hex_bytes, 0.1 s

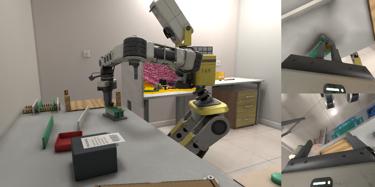R -32 108 1296, 0 100 0, 0 0 -100, 110. L -172 217 992, 0 100 0, 42 0 91, 20. Base. Camera 1022, 0 17 99, 100 2 0

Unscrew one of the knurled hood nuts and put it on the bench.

8008008008008008000007FF7FB8068007FF6BDFFF800800800
